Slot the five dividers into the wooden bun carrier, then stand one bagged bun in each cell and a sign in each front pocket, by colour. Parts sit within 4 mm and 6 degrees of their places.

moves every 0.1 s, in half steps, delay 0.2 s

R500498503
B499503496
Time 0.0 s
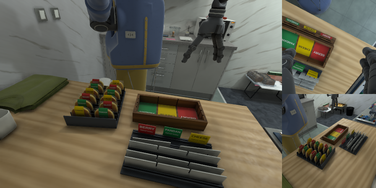C535 R579552409500600500598500519153t500408677i515590678m485590678e473441388

B496512486
B492525472
B489537458
B487547446
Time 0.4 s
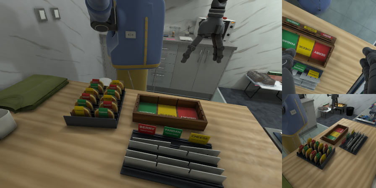C535 R578552407501600501599499517153t500408677i515590678m485590678e472441389

B485555437
B484561430
B483564426
B483564426
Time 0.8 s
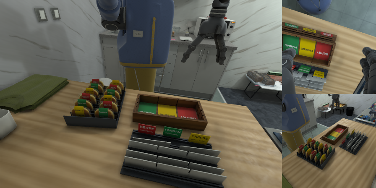C535 R578552404500600500600500501153t500408677i515590678m485590678e471441401

B483562429
B485557435
B486550443
B489540454
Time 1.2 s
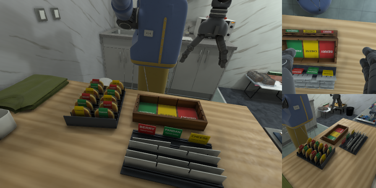C535 R576552399501600500597500477153t500408677i515590678m485590678e470441423

B492528468
B495516482
hold
hold
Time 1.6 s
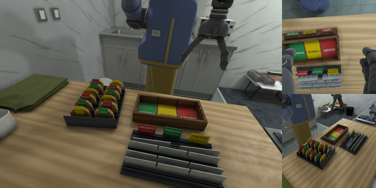C535 R575552396500600500595500468153t500408677i515590678m485590678e472441431

hold
hold
hold
R503522502500512500500t500504500i500496500m500496500
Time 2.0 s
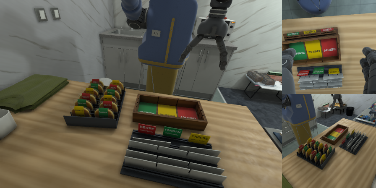C535 R574552397501600500595499468153t500408677i515590678m485590678e472441431

R502542501500524503500t500512500i500488500m500488500
R499544492500522503500
R493530478500516500500t500510499i500490499m500490499
R479526456500520500500t500508499i500490499m500490499
